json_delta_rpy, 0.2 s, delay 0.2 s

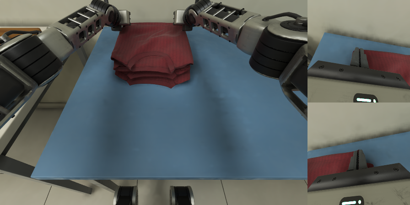R 801 -122 880, 87 14 -48, 12 -99 -7, 4. L 803 139 878, 86 -14 -48, -13 -99 7, 2. Base. Head 0 52. Camera 115 0 1153, 62 0 -79, 0 -100 0

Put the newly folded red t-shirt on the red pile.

{"right": {"grip": 0.02}}
